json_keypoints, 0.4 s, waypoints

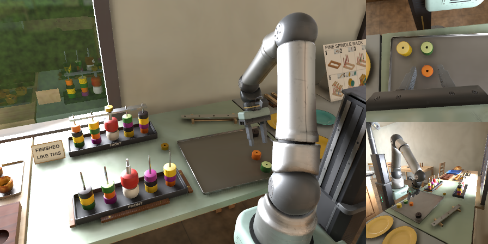R -120 -349 82, 1 50 -86, 100 0 0, 47. Base. Camera 467 358 718, -31 -79 -53, -93 36 1
{"arm": {"points": [-120.7, -408.9, 185.3, -153.6, -348.4, 81.4, -86.3, -348.6, 81.8]}, "base": [0.0, 0.0, 0.000]}

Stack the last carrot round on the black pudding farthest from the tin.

{"arm": {"points": [-121.3, -408.6, 129.3, -154.5, -348.4, 25.3, -87.3, -348.6, 25.5]}}
